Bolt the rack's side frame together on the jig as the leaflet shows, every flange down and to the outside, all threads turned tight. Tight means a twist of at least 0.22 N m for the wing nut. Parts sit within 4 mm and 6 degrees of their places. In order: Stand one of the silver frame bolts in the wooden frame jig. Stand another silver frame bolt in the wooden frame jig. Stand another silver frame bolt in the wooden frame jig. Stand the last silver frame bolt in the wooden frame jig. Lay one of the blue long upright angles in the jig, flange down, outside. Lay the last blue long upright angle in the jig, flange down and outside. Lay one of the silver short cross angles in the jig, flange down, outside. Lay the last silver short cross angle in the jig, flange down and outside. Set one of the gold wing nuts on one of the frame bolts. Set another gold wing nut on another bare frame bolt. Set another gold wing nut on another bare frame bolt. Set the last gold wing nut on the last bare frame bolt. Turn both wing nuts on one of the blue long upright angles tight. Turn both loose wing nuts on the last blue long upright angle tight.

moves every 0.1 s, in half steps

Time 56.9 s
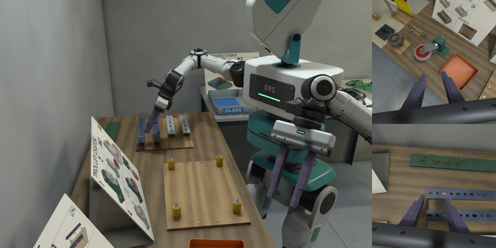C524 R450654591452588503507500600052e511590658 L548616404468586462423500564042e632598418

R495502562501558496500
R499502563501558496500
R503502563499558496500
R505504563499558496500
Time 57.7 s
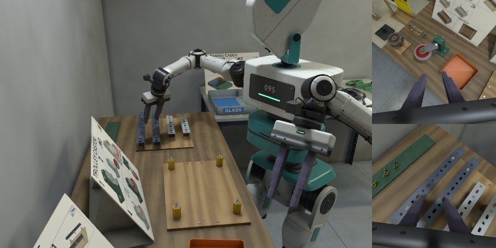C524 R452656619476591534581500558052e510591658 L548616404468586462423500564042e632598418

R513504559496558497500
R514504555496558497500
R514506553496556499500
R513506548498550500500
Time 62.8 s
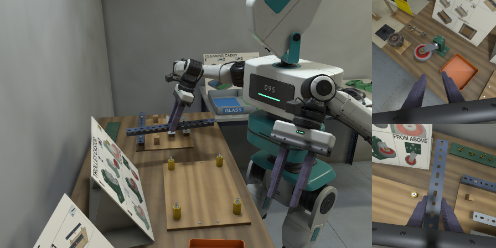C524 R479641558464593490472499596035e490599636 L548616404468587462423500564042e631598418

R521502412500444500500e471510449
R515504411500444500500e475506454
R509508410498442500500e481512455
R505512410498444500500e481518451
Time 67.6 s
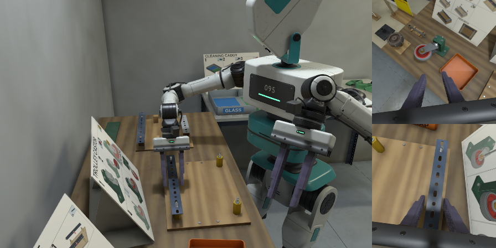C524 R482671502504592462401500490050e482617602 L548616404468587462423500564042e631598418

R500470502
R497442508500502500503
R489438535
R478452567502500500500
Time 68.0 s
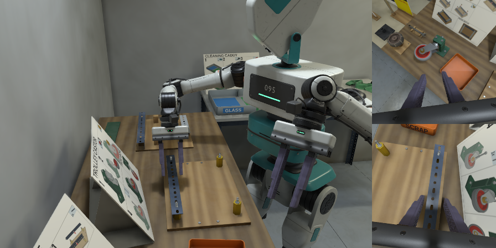C524 R481660507503592462400500491053e481613605 L548616404468587462423500564042e631598418

R468464590504498501500
R465474596504500499500
R465482598506500499500
R467486600
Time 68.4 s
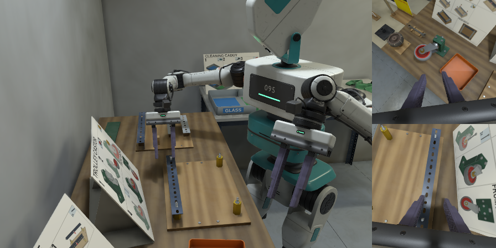C524 R473655528503593465400500490053e484608622 L548616404468587462423500564042e631598418

R467488600504500501500
R467490600506500501500
R465492600506500499500
R465492602506500499500
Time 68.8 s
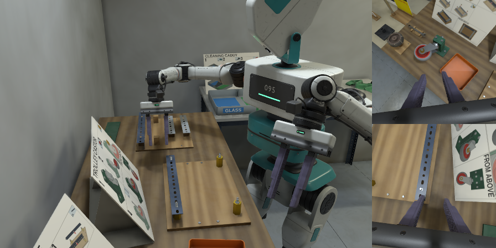C524 R465652550503594467400500490053e492602639 L548616404468587462423500564042e631598418

R465494602
R465496602506500501500
R465498600506500501500
R465502600506500501500
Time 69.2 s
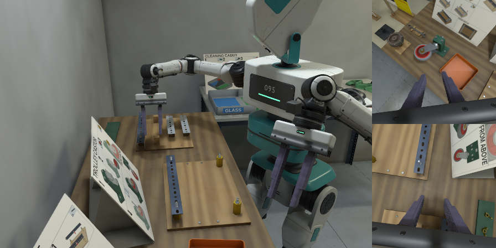C524 R458652572503596471400500490053e501596650 L548616404468587462423500564042e631598418

R465504602
R465504602504502499500
R466506602506502499500
R465508600506500501500
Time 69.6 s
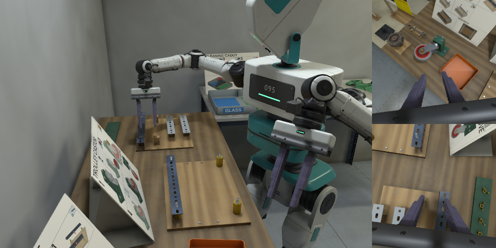C524 R450653595503596473400500491053e508592656 L548616404468586462423500564042e631598418

R465510600506500501500
R465512600506500501500
R467516600506500501500
R467518598506500501500
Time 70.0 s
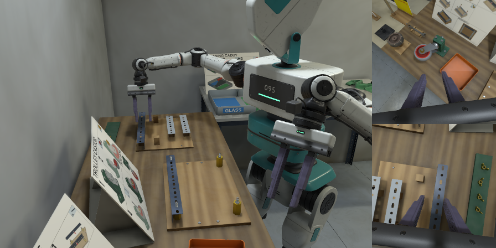C524 R442656617503597477400500490053e511589658 L548616404468586462423500564042e631598418

R471516589
R475514571504500501500
R486508540
hold
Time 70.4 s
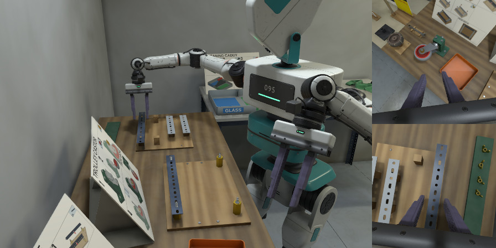C524 R438658629503598478400500490053e510590658 L548616404468586462423500564042e631598418

hold
R500500500
R498504500
R498520500502502500500
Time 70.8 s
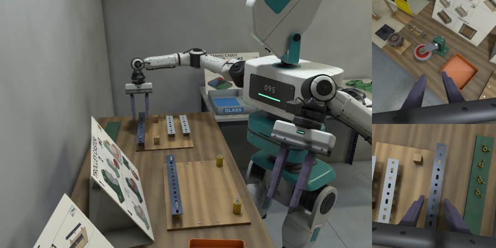C524 R438659629502598479400500491053e510590658 L548616404468586462423500564042e631598418

R498536500
R498542500502500502500
R498544500
R498540500
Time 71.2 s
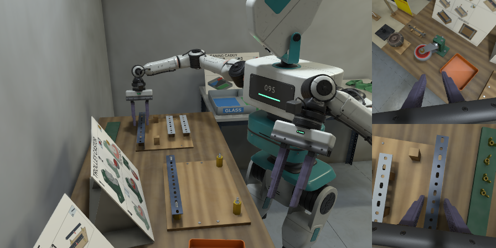C524 R438668629501598480400499491053e510591657 L548616404468586462423500564042e631598418

R500534500
R500524500
R500514500
R500508500
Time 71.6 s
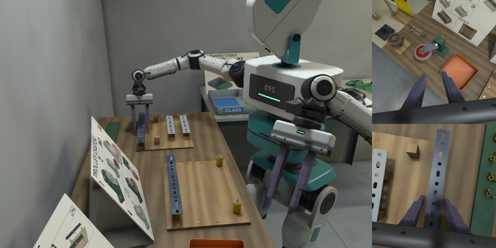C524 R438673629501598480400499491053e509592657 L548616404468586462423500564042e631598418

hold
hold
R500498500500500500460
R500498500500500500460
R500500500500500500460
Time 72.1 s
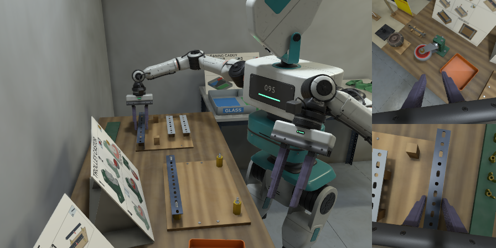C524 R438673629501598480400499491035e509592657 L548616404468586462423500564042e631598418

R500500500500500500460
R500500500500500500490
R500500500500500500490
R500500500500500500490
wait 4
R500468500
R505438495
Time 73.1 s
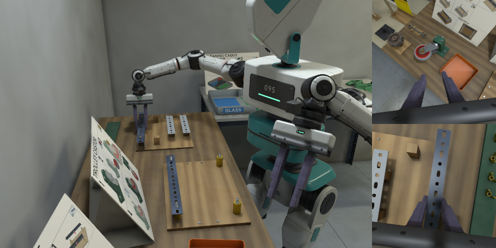C524 R438671629502598480400500491035e509591657 L548616404468587462423500564042e631598418

R523430471
R545440442e529484521
R560456424
R565470417
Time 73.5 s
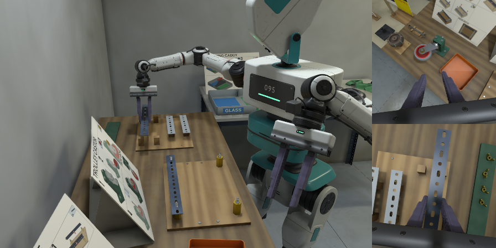C524 R446658618500598480400499491035e515588661 L548615404468586462423500564042e631598418

R570480413
R570482411
R570484411
R570484411
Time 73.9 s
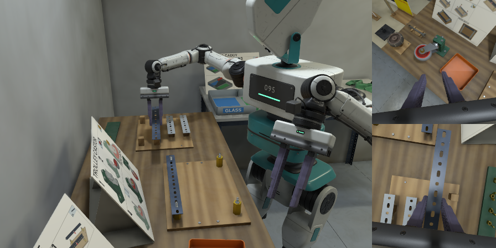C524 R461655600501598481400499491035e518586662 L548616404468587462423500564042e631598418

R570486411
R570488411
R570492411
R570492411
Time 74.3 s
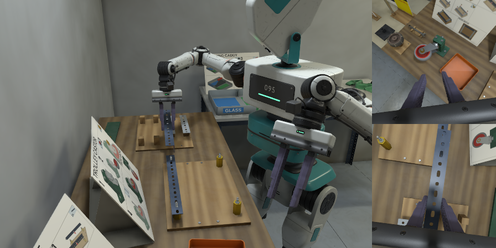C524 R476652581501598481400499491035e513588659 L548616404468587462423500564042e631598418

R570492411
R570494411
R568496411e432542439
R568496411e429542423
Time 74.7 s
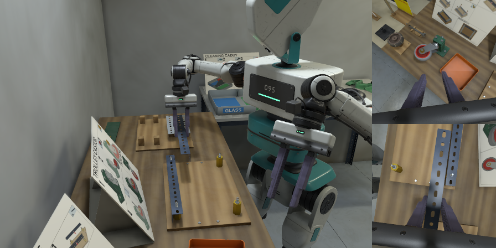C524 R491652562501598480400499491035e500597649 L548616404468586462423500564042e631598418

R570496411e429540406
R572500412e433538393
R570500411e441536382
R570502411e451530371
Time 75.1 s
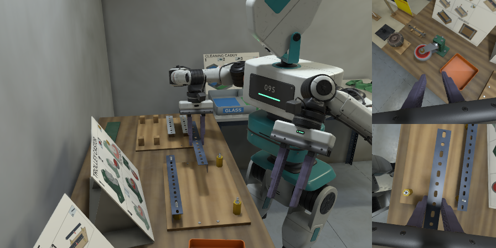C524 R507652542501598480400499491035e485606625 L548616404468586462423500564042e631598418

R570504411
R570504411
R570506413
R572508414
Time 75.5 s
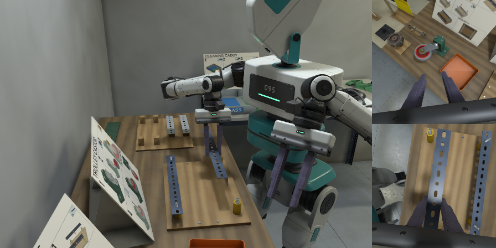C524 R522653523501598481400499491035e479610594 L548616404468586462423500564042e631598418

R572510414
R570510413
R562510422
R550508437
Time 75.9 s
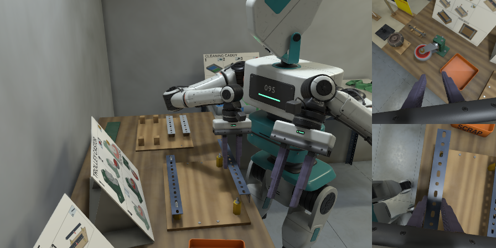C524 R537656505501598481400499491035e484612568 L548616404468587462423500564042e631598418

R530504464
R510500487
hold
hold
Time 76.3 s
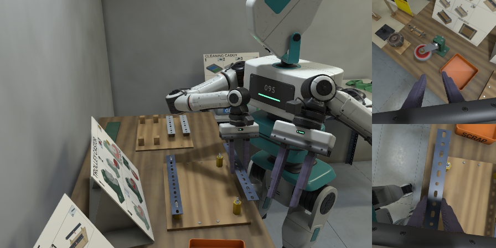C524 R540657500501598480400499491035e487613563 L548616404468586462423500564042e631598418

R484502514
R470506528
R462508535498500498500
R465510531
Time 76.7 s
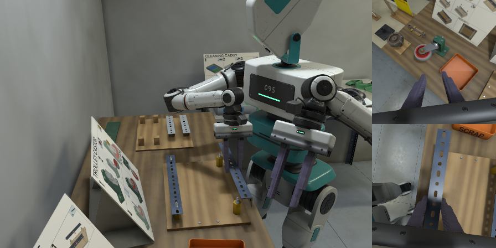C524 R535658505502598479400500491035e484614571 L548616404468586462423500564042e631598418

R477518519
R491524509
R499528504
R500526500
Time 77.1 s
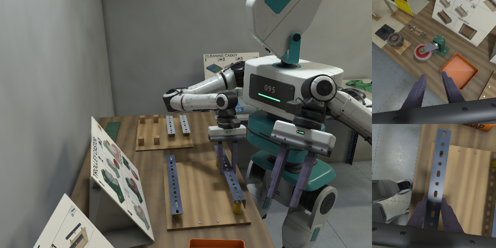C524 R532663508502598479400500491035e483616577 L548616404468587462423500564042e631598418

R500520500
R500512500
R500508500
R500508500
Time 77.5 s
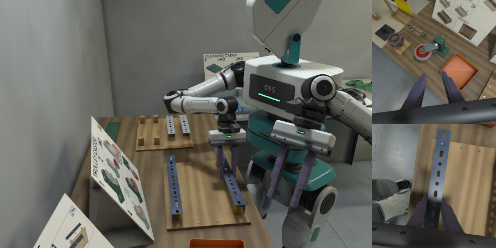C524 R532667508502598481400500491035e483618577 L548616404468586462423500564042e631598418

R500506500
hold
hold
hold
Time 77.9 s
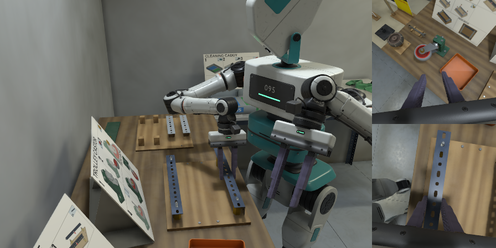C524 R532668508502598481400500491035e483618577 L548616404468586462423500564042e631598418

hold
R500498498
hold
hold
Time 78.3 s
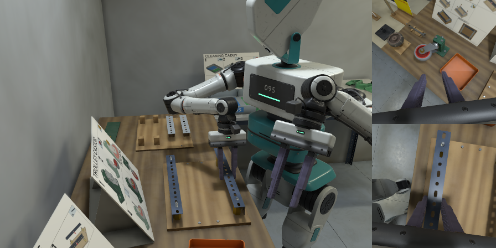C524 R532668508502598480400500491035e483618577 L548616404468587462423500564042e631598418

R502498498
hold
R502500500
R500500502
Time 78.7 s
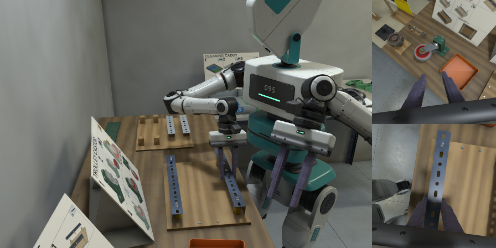C524 R532668508502598479400500491035e483619577 L548616404468587462423500564042e631598418

hold
hold
hold
R498498500
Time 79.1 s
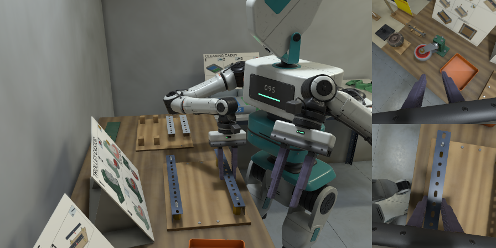C524 R532668508502598479400500491035e483619578 L548616404468587462423500564042e631598418

hold
hold
hold
R498498498
